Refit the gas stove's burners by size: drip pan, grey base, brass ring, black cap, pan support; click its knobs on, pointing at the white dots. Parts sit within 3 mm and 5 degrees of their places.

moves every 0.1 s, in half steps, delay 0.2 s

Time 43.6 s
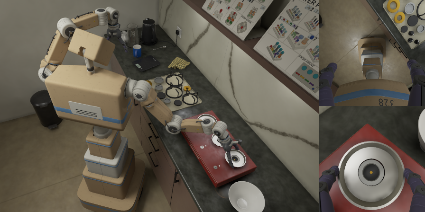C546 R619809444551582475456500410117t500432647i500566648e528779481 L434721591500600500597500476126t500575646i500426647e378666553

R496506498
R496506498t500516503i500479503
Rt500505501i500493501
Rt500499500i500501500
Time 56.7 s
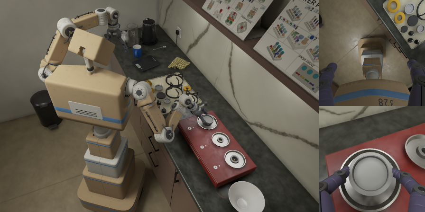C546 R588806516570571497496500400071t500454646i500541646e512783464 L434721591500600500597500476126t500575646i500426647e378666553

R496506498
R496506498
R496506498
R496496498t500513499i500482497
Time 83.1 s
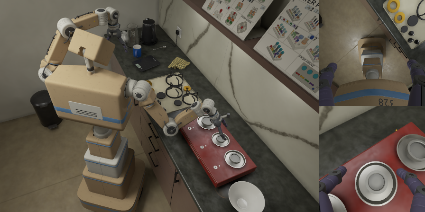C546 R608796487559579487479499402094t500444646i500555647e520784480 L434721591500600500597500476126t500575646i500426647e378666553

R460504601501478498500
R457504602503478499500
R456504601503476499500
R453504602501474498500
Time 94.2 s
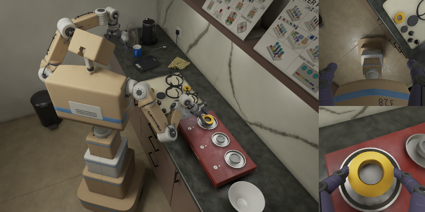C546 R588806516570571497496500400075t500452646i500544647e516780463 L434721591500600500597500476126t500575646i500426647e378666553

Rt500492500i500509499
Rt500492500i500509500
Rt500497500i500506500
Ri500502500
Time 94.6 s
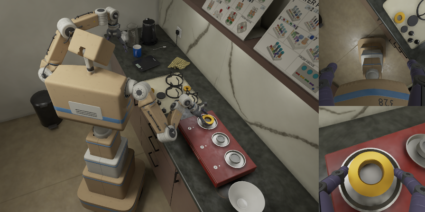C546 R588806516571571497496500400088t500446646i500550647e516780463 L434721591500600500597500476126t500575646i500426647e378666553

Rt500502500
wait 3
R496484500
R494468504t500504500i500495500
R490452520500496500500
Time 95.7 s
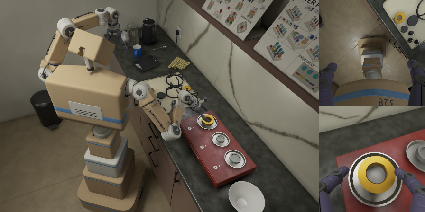C546 R586796522570571501501500400084t500449646i500550647e526773465 L434721591500600500597500476126t500575646i500426647e378666553

R458502600500476504500t500508500i500488500
R454512600500474504500t500499500i500503500
R449514600500474504500t500499500
R447516596502476505500t500497500
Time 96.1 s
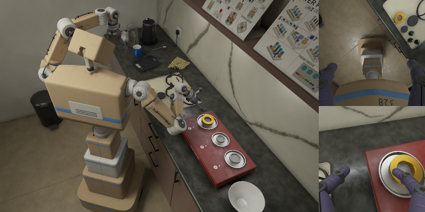C546 R578795543567573511518499402074t500453646i500543647e531774478 L434721592500600500597500476126t500575646i500426647e378666552

R440516596502476505500
R436516591500476504500
R430516588500474504500
R424516583500474504500
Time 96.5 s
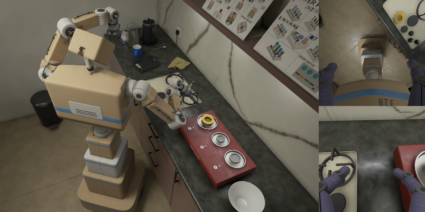C546 R566799564562575522534499406081t500451646i500548647e531778492 L434721591500600500597500476126t500575646i500426647e378666552

R418518578500476504500
R413516573500476504500
R410516567500476504500
R403516562499474506500
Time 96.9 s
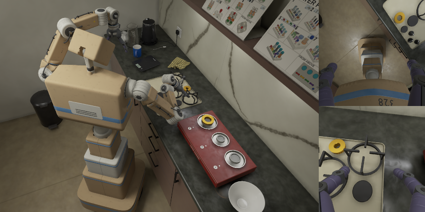C546 R551804582556577531549498413081t500451646i500548647e527781504 L434721591500600500597500476126t500575646i500426647e378666552

R402516555499476506500
R398516550500476504500
R397516543498476504500
R398516537498476504500
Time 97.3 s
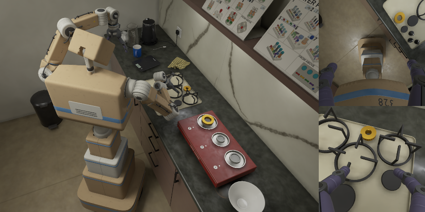C546 R530808595548579539564499423081t500451646i500548647e522783514 L434721591500600500597500476126t500575646i500426647e378666552

R394516535498476504500
R397518534498476504500
R401518530498478504500
R413518522498482504500
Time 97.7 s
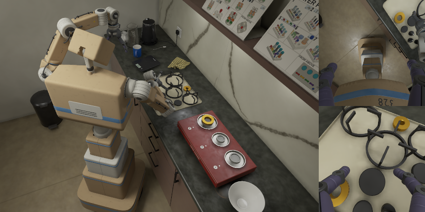C546 R508812604539581545576499435081t500451646i500548647e514785522 L434721591500600500597500476126t500575646i500426647e378666552

R434518517498486504500
R455516509499490502500
R476510504500494500500
R488504501
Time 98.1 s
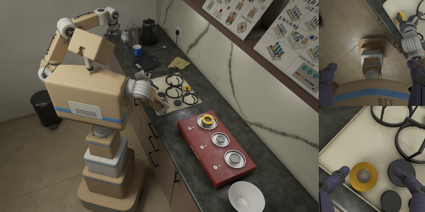C546 R491817609532582548584499445081t500451646i500548647e508786527 L434721591500600500597500476126t500575646i500426647e378666552

hold
hold
hold
R497508496502500501500
R497520496501500503500
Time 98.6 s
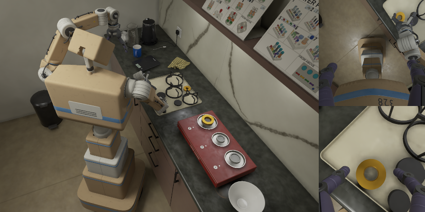C546 R489818610531582548585499447081t500451646i500548647e507786527 L434721591500600500597500476126t500575646i500426647e378666552

R497532496
R496540498
R496534498
R496520498
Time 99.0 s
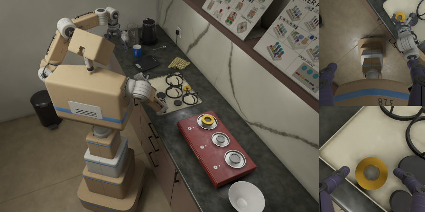C546 R489824609530582548585501447081t500451646i500548647e507788525 L434721591500600500597500476126t500575646i500426647e378666552

R499508497
hold
hold
R496496498t500506500i500495500
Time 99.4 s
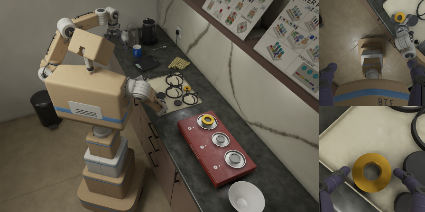C546 R489829609530582548585501447081t500451646i500548647e507788524 L434721591500600500597500476126t500575646i500426647e378666552

hold
hold
Ri500495500
Rt500501500i500495500
Rt500501500i500495500
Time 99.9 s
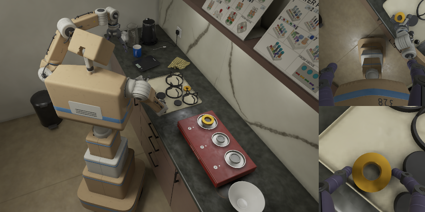C546 R489828609530582548585501447070t500456646i500542647e507788524 L434721591500600500597500476126t500575646i500426647e378666552

Rt500504500i500501500
Ri500495500
Rt500512498i500482497
Rt500520497i500468493
Rt500523496i500465491
Rt500525495i500464490
hold
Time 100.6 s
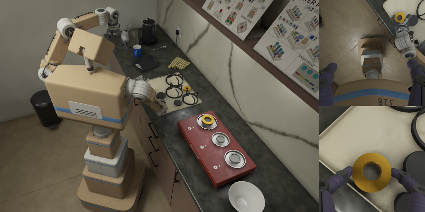C546 R489829609530582548585501447065t500458646i500540646e507788524 L434721591500600500597500476126t500575646i500426647e378666552

hold
R498486499
R499470497
R504444495
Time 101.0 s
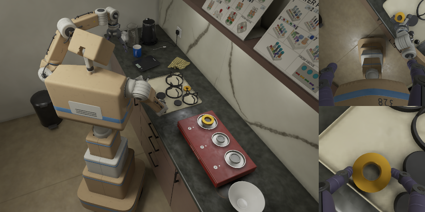C546 R489828609530582548585501447064t500459646i500540646e507788524 L434721591500600500597500476126t500575646i500426647e378666552

R513426491500504500500
R535420479501510498500
R557426470501514498500
R576440462500518500500
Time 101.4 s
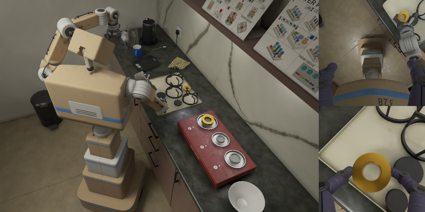C546 R493814607531582548583501444064t500459646i500540646e510786525 L434721591500600500597500476126t500575646i500426647e378666552

R586460455500520500500e529496467
R590472452501522498500e530496461
R591480451499524497500
R590484448498526499500
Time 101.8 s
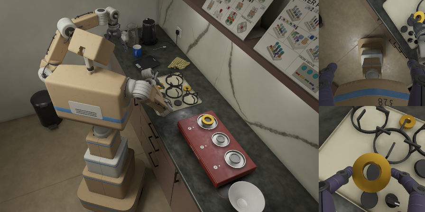C546 R512805598537582543574502433064t500459646i500540646e517785518 L434721591500600500597500476126t500575646i500426647e378666552

R592484447498526499500
R591486446499526497500
R587486444501526498500
R587486440501526498500
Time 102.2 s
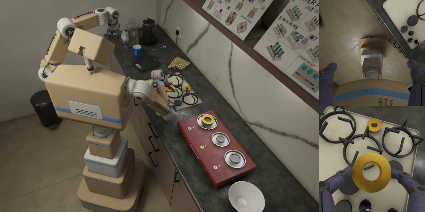C546 R532803587545582535561501420064t500459646i500540646e523784509 L434721591500600500597500476126t500575646i500426647e378666552

R584486441499524497500
R583484438499524497500
R581486435498524499500
R580486432498524499500
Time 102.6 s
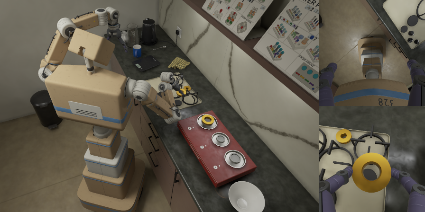C546 R552800574551582526545501411064t500459646i500540646e527782500 L434721591500600500597500476126t500575646i500426647e378666552

R576486430499524497500
R574484425499524497500
R572484421499524497500
R571486419499524497500
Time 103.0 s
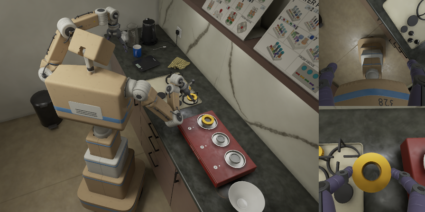C546 R569798558554582517529501404064t500459646i500540646e528781492 L434721591500600500597500476126t500575646i500426647e378666552

R567486417498524499500
R562486413498522499500
R559486411498522499500
R553486410499522497500
